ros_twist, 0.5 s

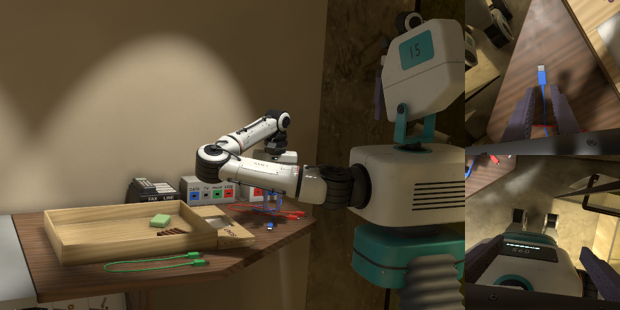R 215 -50 359, 0 0 -100, 0 -100 0, 128. L 363 262 65, 1 0 -100, 39 92 0, 27. Base. Camera -1368 1054 642, 91 -35 -22, -35 -94 4

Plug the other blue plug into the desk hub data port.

right_twist: {linear: {x: 0.000, y: 0.000, z: 0.000}, angular: {x: 0.00, y: 0.00, z: 0.00}}
right_gripper: {position: 0.128}
left_twist: {linear: {x: -0.016, y: 0.008, z: -0.013}, angular: {x: 0.02, y: 0.00, z: -0.11}}
left_gripper: {position: 0.027}
cmd_vel: {linear: {x: 0.000, y: 0.000}, angular: {z: 0.000}}
